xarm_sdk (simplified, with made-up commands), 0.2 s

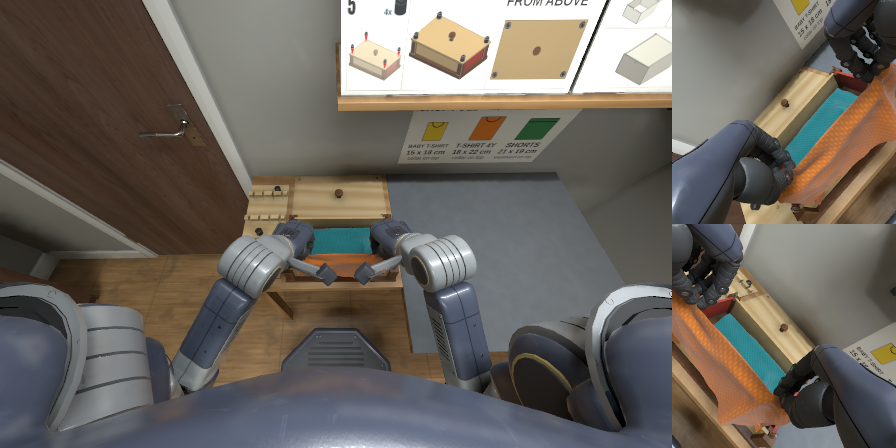R 324 -99 192, 0 0 -100, 96 29 0, 0, tips 11 51 120, 19 55 126, 4 59 127, -13 49 121, -28 51 109. L 322 74 192, 0 0 -100, -96 26 0, 0, tips 15 -48 121, 22 -57 126, 3 -53 125, -13 -49 122, -28 -51 109. Base. Head 0 60. Camera 98 0 724, 50 0 -87, 0 -100 0
right.set_servo_cartesian([324.4, -99.4, 192.5, -179.8, -0.2, 106.9])
right.set_gripper_position(0)
right.move_thumb(10.8, 51.1, 119.6)
right.move_index(19.2, 54.6, 125.6)
right.move_middle(4.4, 58.7, 126.9)
right.move_ring(-12.8, 48.8, 121.5)
right.move_little(-27.7, 50.7, 109.3)
left.set_servo_cartesian([321.8, 74.3, 192.4, 179.9, 0.1, -105.3])
left.set_gripper_position(0)
left.move_thumb(15.3, -47.6, 121.4)
left.move_index(21.7, -57.1, 126.0)
left.move_middle(3.0, -52.8, 124.5)
left.move_ring(-12.6, -48.7, 121.9)
left.move_little(-27.9, -50.6, 109.3)
base.move(0.0, 0.0, 0.0)
head.move(0.1, 60.1)

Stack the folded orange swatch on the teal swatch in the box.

right.set_servo_cartesian([322.3, -98.3, 182.9, -179.8, 0.0, 106.6])
right.move_thumb(19.2, 72.6, 107.0)
right.move_index(19.5, 35.1, 116.6)
right.move_middle(4.6, 46.1, 120.0)
right.move_little(-27.6, 50.7, 109.3)
left.set_servo_cartesian([320.5, 75.6, 182.4, 180.0, 0.0, -105.3])
left.move_thumb(19.9, -72.7, 107.1)
left.move_index(19.5, -36.3, 116.5)
left.move_middle(4.3, -44.2, 120.0)
left.move_ring(-12.6, -49.0, 121.9)
base.move(0.0, -0.2, 0.0)
